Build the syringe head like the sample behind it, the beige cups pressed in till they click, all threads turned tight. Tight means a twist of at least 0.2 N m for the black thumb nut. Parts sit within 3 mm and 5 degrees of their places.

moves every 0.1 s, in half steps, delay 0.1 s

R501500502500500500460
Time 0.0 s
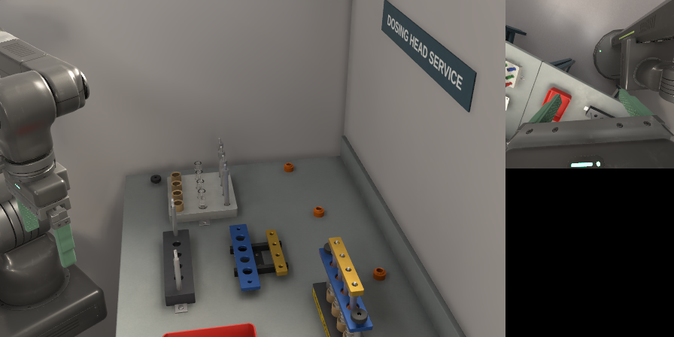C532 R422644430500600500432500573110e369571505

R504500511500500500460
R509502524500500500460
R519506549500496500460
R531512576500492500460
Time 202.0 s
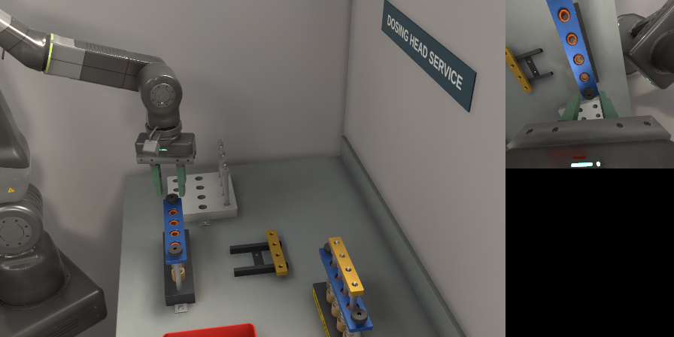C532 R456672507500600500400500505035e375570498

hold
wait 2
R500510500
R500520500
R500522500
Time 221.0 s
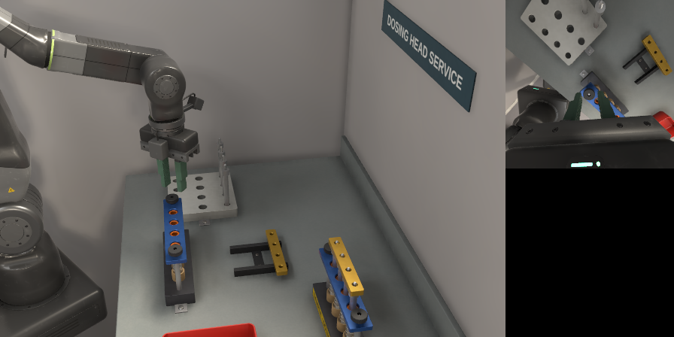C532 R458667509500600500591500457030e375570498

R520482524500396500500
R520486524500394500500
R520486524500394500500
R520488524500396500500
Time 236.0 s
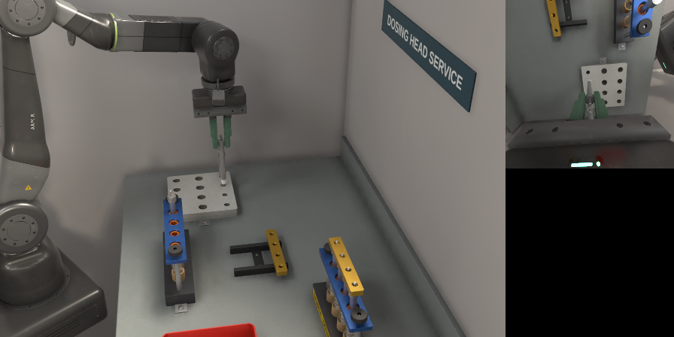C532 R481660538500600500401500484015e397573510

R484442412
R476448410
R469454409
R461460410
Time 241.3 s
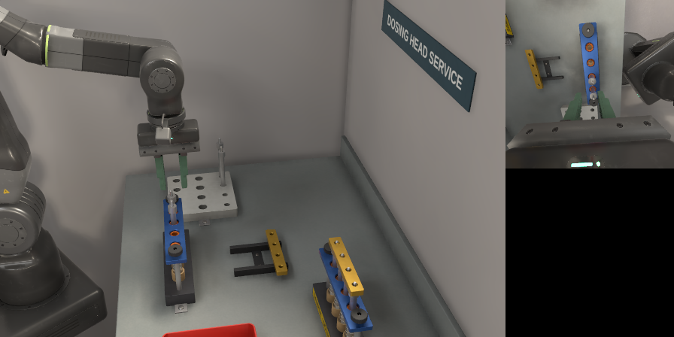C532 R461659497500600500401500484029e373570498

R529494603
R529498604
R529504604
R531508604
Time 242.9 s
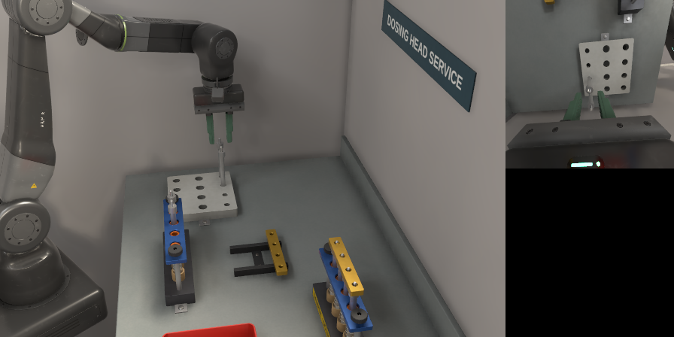C532 R479669557500600500401500484029e402576519

hold
hold
R497498497
hold
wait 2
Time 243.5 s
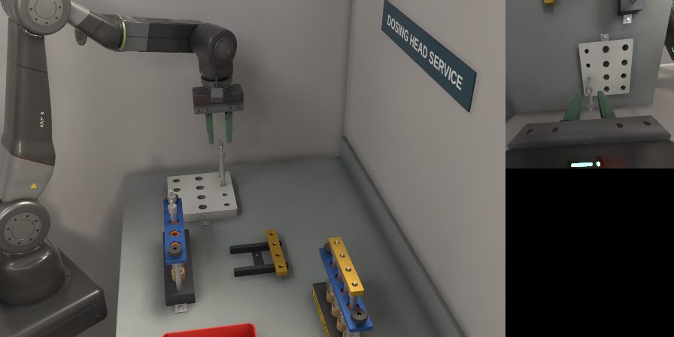C532 R479669557500600500401500484029e402575519

R499510498
R499524498
R499538498
R499542498
R499534498
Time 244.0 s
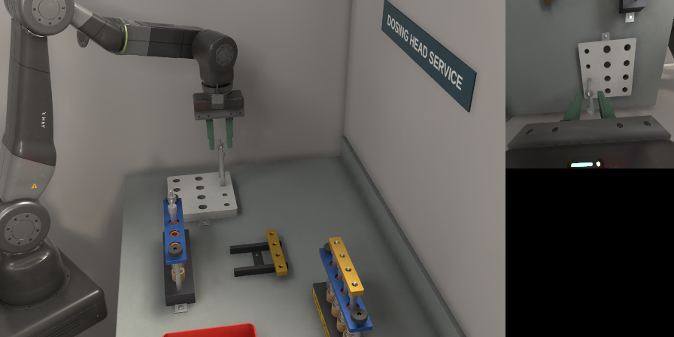C532 R479673557500600500401500484029e404576520

R497520499
R497508499
hold
hold
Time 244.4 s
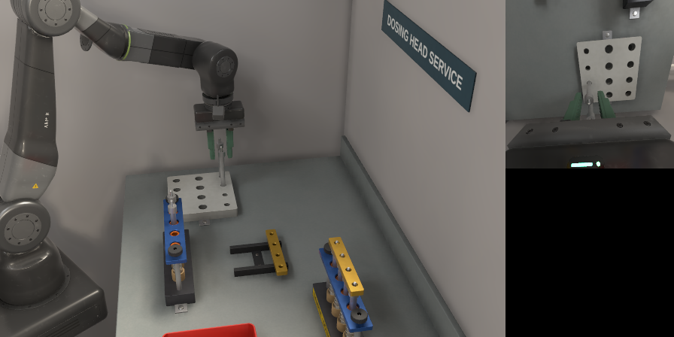C532 R479679557500600500401500484029e405577521

R500498500500500500471
hold
R497500499
hold
hold
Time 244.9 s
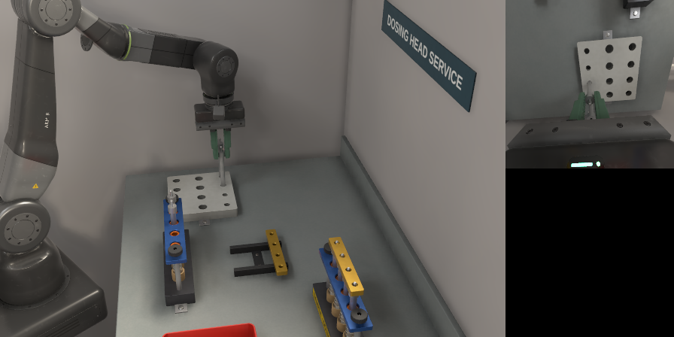C532 R479679557500600500401500484016e405577521

hold
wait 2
R497486499
R499470498
R496450491
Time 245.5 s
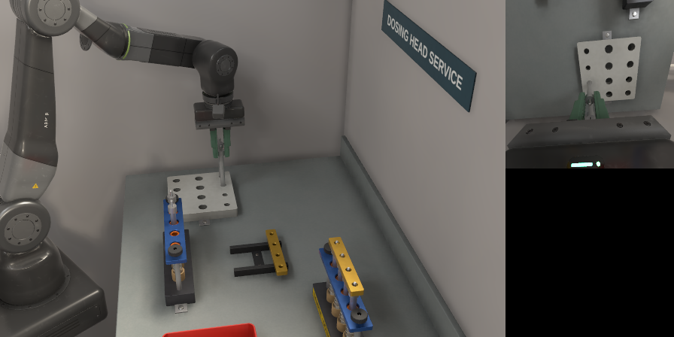C532 R479677557500600500401500484015e405577521

R495434481
R489424459
R483424440
R480428426
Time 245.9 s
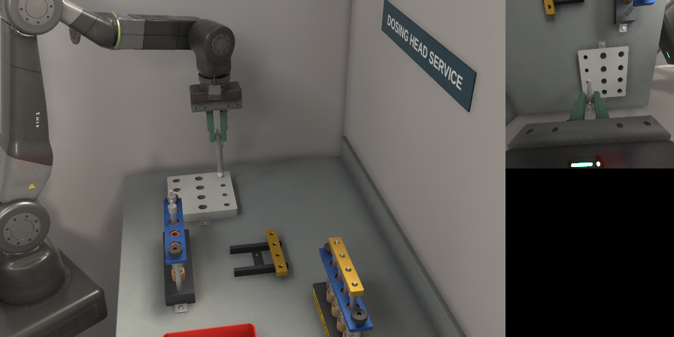C532 R478663550500600500401500484015e399574516

R479434418
R478438414
R478442414
R479448412
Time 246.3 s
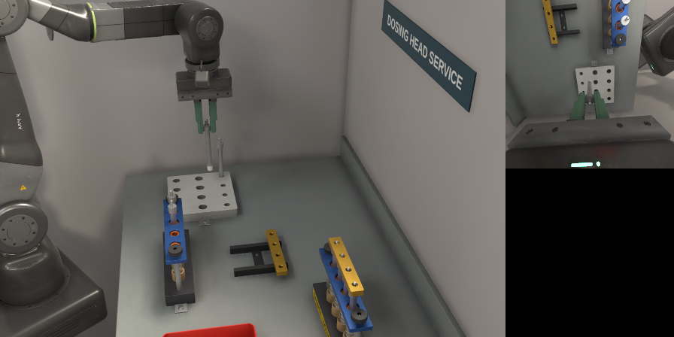C532 R473649533500600500401500484015e389571506

R478452410
R477456406
R476460404
R476466404
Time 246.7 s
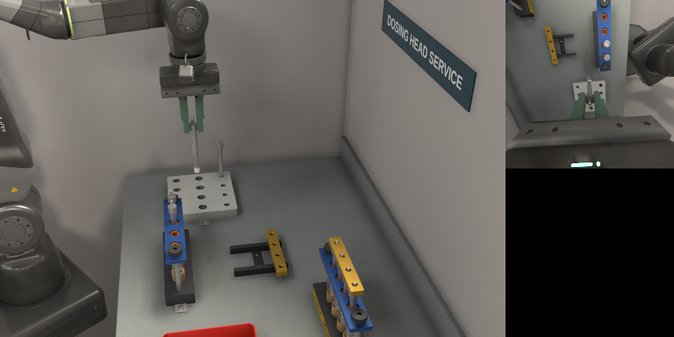C532 R468639513500600500401500484015e379570499

R476474402
R476488402
R476504404
R481528417
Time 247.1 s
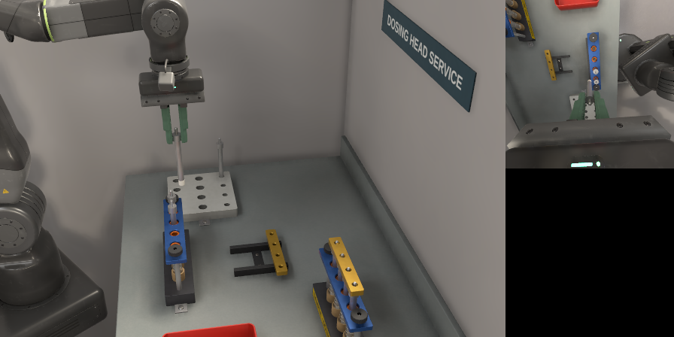C532 R463635492500600500401500484015e372570498

R486550437
R493560464
R496556484
R499542496
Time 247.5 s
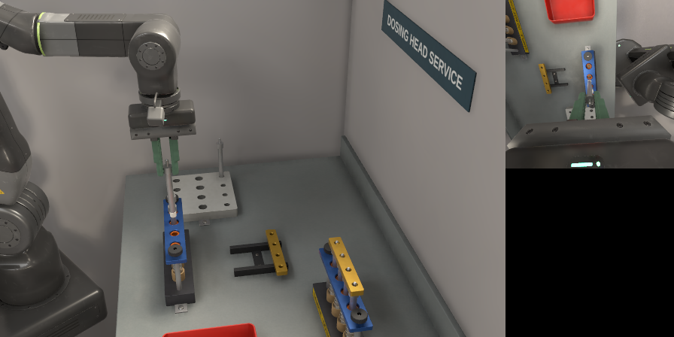C532 R460645481500600500401500484015e371570498

R498526501
R498512501
hold
hold
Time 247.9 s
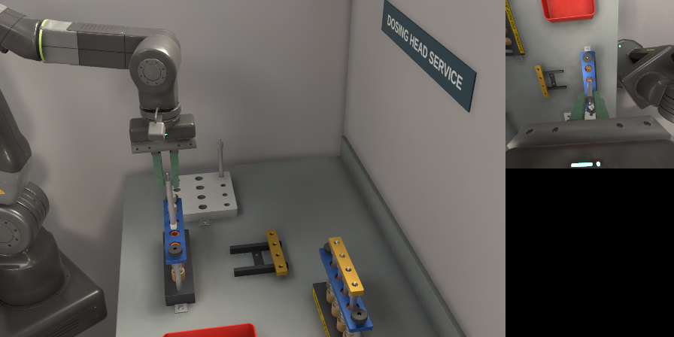C532 R460650480500600500401500484015e372570498

hold
hold
R501500502
R501500504
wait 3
R498504501
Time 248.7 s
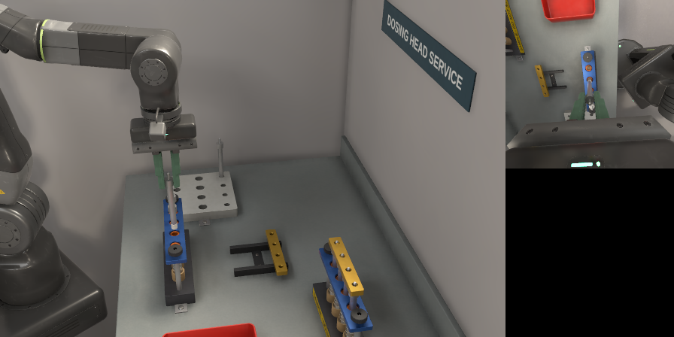C532 R461650481500600500401500484015e372570498

R498508501498500501500
R498510501
R498512501
R500516500
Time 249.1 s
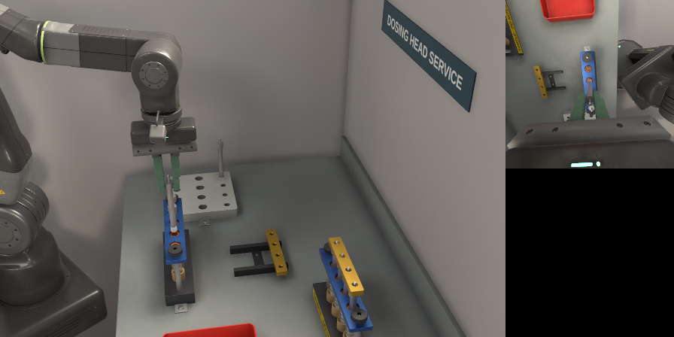C532 R460652481500600499401499484015e373570498

R500522500
R498532501
R498542501
R498550501
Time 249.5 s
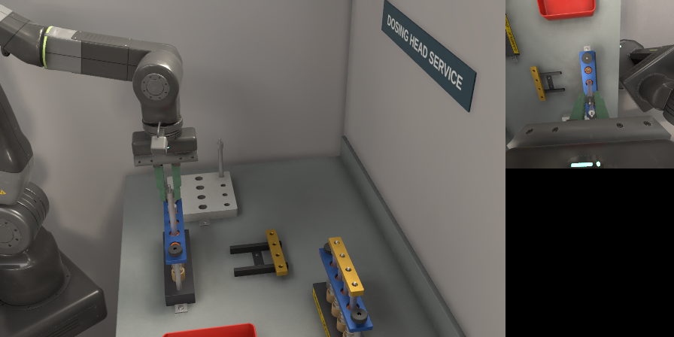C532 R460658481500600499401500484015e374570498

R498550501
R498544501
R498536501
R498526501
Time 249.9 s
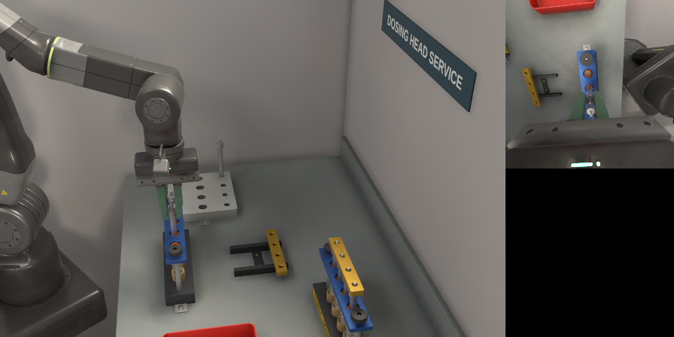C532 R460668481500600499401500484015e378570498

R498516501
hold
R498502501
hold
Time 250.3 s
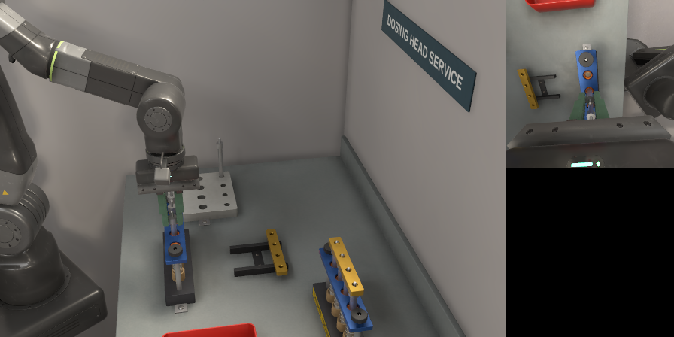C532 R460671481500600499401500484015e380570498

hold
R498500501500500500514
hold
hold
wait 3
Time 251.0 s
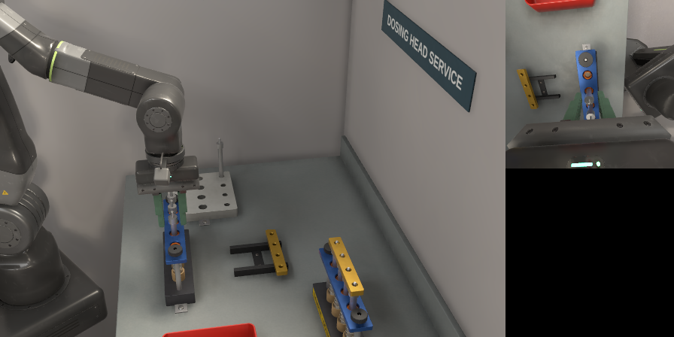C532 R460671481500600499401500484029e380570498

R501490502
R501476502
R499462503
R500452506
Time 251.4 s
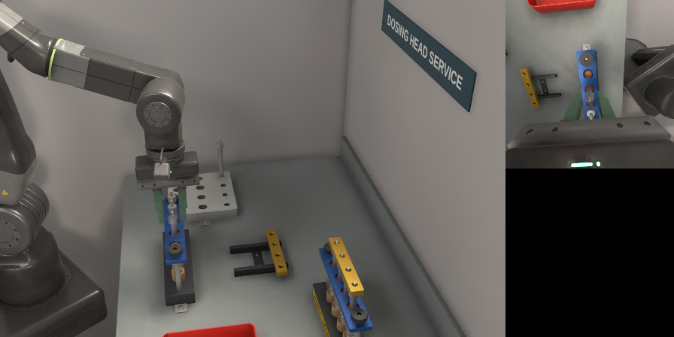C532 R460668481500600499401500484029e379570498

R504452526
R511458558503500501500
R516470586504500500500
R518480604504500500500
